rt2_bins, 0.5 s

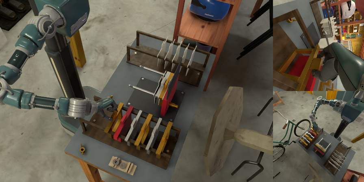R 480 -259 967, 56 9 -82, -12 99 2, 20, tips 15 22 124, 16 71 125, 7 43 70, -10 40 63, -21 39 56. Base. Camera 878 -735 2048, -28 49 -82, 86 50 0

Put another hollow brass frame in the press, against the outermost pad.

0 128 128 167 128 128 128 240 128 130 128 128 126 128 128 128 124 128 129 125 127 128 125 128 128 128
